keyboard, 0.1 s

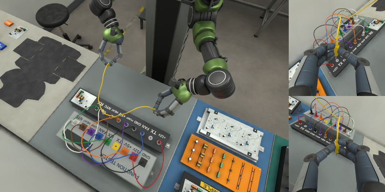R -162 541 413, -20 51 -84, -94 -34 2, 4, tips 0 -11 144, 12 11 145, -12 10 145. L 45 552 198, -75 49 -44, -28 36 89, 5, tips 0 10 143, 12 -12 146, -12 -12 147. Base. Camera 796, -1 91 42, 100 1 0

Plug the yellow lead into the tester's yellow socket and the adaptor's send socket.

R> d4 r1 s22 k4 l2 x4 L> s5 q2 j4 x5
